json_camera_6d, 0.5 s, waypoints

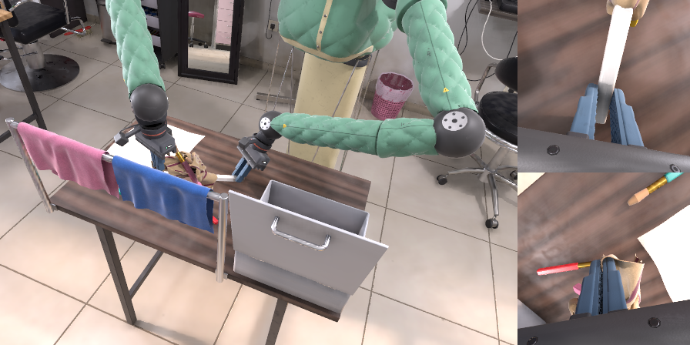R -275 -18 1034, -8 71 70, -76 -50 42, 2. L -68 12 1224, -54 75 38, -49 -65 59, 15. Camera 1653, 10 -72 -69
{"right": {"position": [-0.275, -0.018, 1.034], "rotation": [-0.650, 0.497, -0.575, -0.756, -0.502, 0.420], "gripper": 0.002}, "left": {"position": [-0.068, 0.012, 1.224], "rotation": [-0.690, -0.131, -0.712, -0.486, -0.645, 0.590], "gripper": 0.015}}

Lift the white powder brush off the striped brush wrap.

{"right": {"position": [-0.286, -0.020, 1.022], "rotation": [-0.649, 0.480, -0.590, -0.755, -0.506, 0.418], "gripper": 0.000}, "left": {"position": [-0.064, 0.013, 1.230], "rotation": [-0.710, -0.127, -0.692, -0.471, -0.645, 0.602], "gripper": 0.008}}
